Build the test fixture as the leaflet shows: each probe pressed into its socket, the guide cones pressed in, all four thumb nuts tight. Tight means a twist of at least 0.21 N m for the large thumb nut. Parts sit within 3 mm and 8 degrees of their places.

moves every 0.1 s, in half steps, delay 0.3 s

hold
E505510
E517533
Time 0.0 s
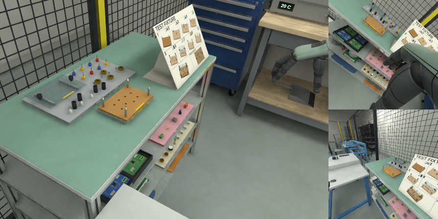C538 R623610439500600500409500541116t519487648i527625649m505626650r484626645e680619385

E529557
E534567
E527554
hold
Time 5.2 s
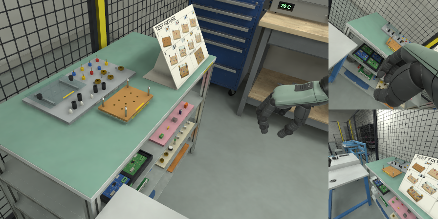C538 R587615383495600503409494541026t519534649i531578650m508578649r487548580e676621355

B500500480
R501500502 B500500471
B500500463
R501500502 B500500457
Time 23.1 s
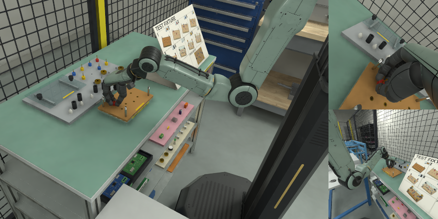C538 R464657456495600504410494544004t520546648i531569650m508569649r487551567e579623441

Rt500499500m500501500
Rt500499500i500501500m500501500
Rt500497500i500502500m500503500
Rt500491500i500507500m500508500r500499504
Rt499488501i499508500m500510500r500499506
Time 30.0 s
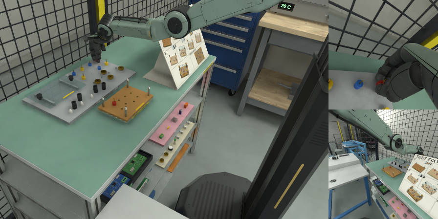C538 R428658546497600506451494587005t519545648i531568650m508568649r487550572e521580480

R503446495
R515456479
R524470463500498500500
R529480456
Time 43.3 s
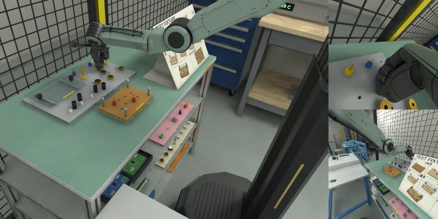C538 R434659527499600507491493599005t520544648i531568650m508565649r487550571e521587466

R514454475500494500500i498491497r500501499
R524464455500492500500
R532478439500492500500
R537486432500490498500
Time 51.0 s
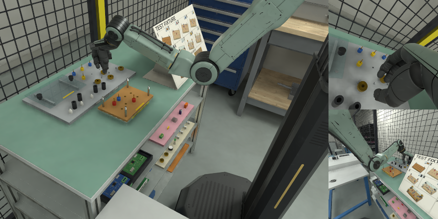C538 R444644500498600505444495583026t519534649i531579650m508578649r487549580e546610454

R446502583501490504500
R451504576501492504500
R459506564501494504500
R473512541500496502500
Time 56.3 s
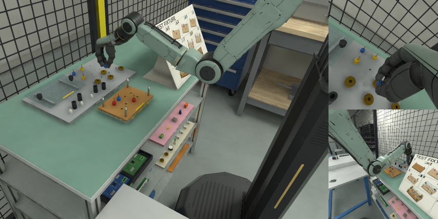C538 R448644508494600505418492557005t520544648i531569650m508567649r487552567e555614459

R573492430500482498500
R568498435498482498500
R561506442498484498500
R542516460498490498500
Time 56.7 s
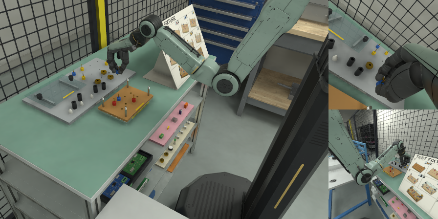C538 R464642493494600504411492545005t520544648i531569650m508567649r487552567e570620451

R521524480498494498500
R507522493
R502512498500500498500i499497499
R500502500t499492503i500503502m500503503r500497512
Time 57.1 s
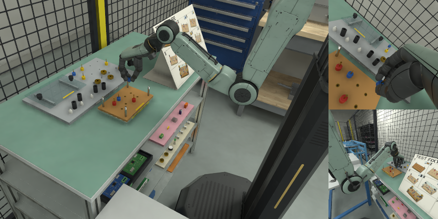C538 R476642481493600503407492536005t520544648i531569650m508567649r487552567e584623445

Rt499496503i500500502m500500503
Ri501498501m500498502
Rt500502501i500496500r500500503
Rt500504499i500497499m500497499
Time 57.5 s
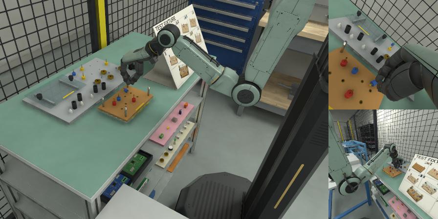C538 R478646479494600503406493534000t520551646i530565649m508564648r487550570e586624444

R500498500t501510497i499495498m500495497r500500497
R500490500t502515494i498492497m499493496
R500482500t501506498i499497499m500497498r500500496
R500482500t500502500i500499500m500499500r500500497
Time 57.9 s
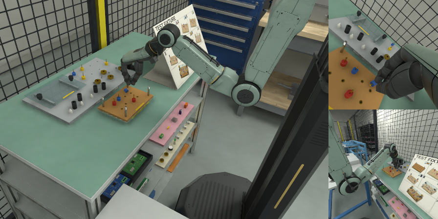C538 R478646479494600503406493534000t519549649i531562650m508562650r487548580e585624444

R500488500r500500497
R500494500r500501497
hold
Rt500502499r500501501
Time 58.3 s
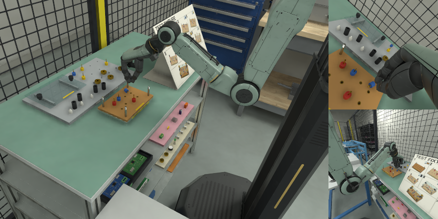C538 R478643479494600503406493534000t519550648i531562650m508561649r487548575e584623445

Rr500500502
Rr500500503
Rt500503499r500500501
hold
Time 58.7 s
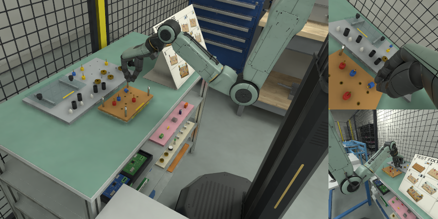C538 R478642479494600503406493534000t519550649i531562650m508562650r487550573e584623445

Rt500498501i501506502m499496497
Rt500481504i500526505m498488483r500499500
Rt498457503i495546503m498484463r500499502
Rt499448499i490549498m500493450r500499504
Rt501462496i490534494m501502463r500500504
Rt501476495i493519495m502505483r500500503
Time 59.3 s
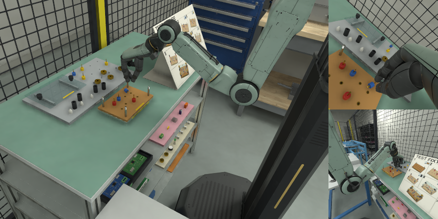C538 R478642479494600503406493534001t520544650i532571653m507556644r487549575e584623445

Rt501489497m501502496
Rm500502496
hold
hold
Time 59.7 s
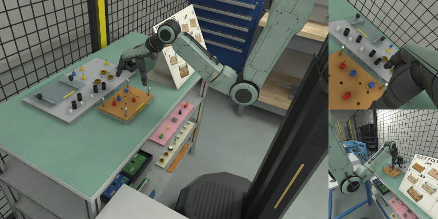C538 R478642479494600503406493534073t519493649i521618651m507550594r487549579e584623445

hold
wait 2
R500494500502494500500t500507501i500497501
R498490500504486499500t500511501i500493501
R496492501504478499500t500513501i500490501
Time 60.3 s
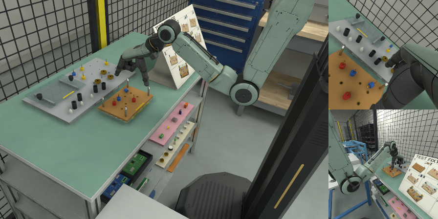C538 R478642479494600503406493534082t520487647i520623649m507552590r487548580e584623445

R494496501504472499500t499511500i499490500
R492498501506468499500t499511500i499491499
R492500501506466499500t500511500i500490500
R494502501506466499500t500511500i500490500
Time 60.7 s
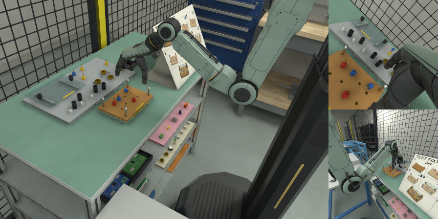C538 R477640479494600504403493525067t520498649i520615651m507552590r487548580e583623446

R494500501506466499500t500511500i500490500
R494500501506466497500t500510500i500490500
R494502501506466497500t500510500i500489500
R494502503506466499500t500509500i500489500
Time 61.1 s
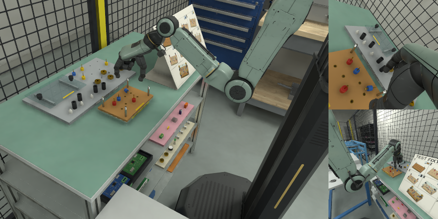C538 R476641480493599507400493499047t519512649i519602650m507552590r487548580e580623448

R494500501506466499500t500509500i500489500
R494502501506466499500t500509500i501489500
R494502501506466499500t500504500i500494500
R494506501506468497500t500503500i500496500
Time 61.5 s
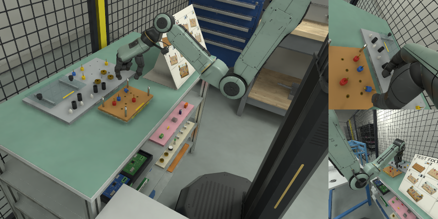C538 R474641480492599511404495472028t519524649i520589650m507552589r487548580e575621452

R494508501504474497500i500497499
R496514501502482500500t501506498i501492498m500501498r500500498
R500516500502490500500t500502500i500499500m500501500r499500500
R502512500502496500500t500503500i500497500r500500499
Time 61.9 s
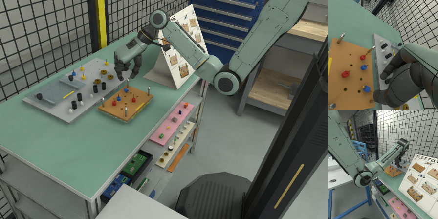C538 R473641480490599513415499448016t519531649i520580650m507552589r487548580e570620455

R500504500t500507499i501494499m500500498r500500497
Rt500499500i500502500m500500501r500500501
Rr500500502
hold
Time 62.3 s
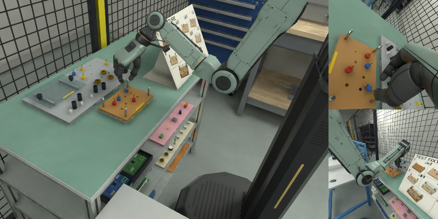C538 R472644481489598514420500440011t520535648i521576650m508553589r486548579e569619456

hold
R498520502500502500500
R496542503
R498548502500502500500
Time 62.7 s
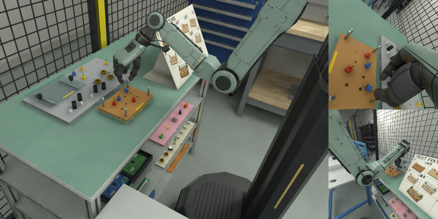C538 R472644481489598514420500440012t519534648i521577650m508553590r486548580e569619456

R498542502500502500500
R500532500
R502520500
R500508500
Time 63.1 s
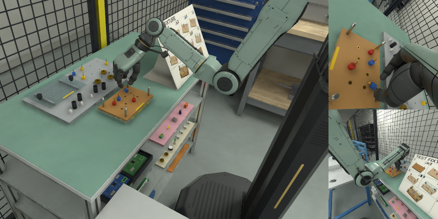C538 R472652481490599514419500441013t519534648i521578650m508553590r486548580e571620455

R500502500
hold
Rt500501500i499500500
Rt500505500i500496500
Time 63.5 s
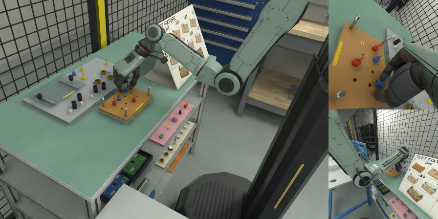C538 R472657481490599514419500441013t519534648i521578650m508553590r486548580e572620454

hold
Ri501496500
Rt500503500i501496500
Rt500503500i500496500
Rt500503500i500496500
Rt500501500i499500500
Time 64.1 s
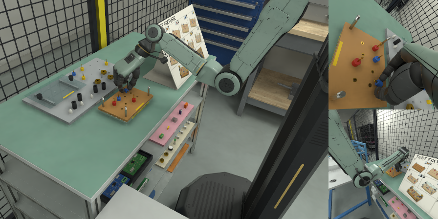C538 R472657481490598514419500441006t520538648i521574650m508553590r486548580e572620454

Rt500502499i500497499m500500499r500500499
Rt500506498i501493498m500500496r500500497
Rt501509497i502490497r500500496
Rm500500496r500500496
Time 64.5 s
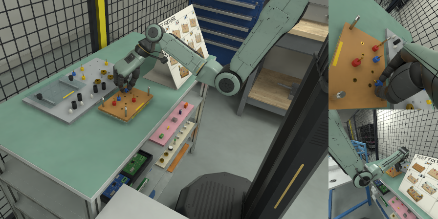C538 R472657481490598514419500441003t520540649i521572650m508553590r486548580e572620454

Rt501509497m500500496r500500497
Rt501509498r500500497
Rm500500496r500501497
R500498500m500500496r500501497
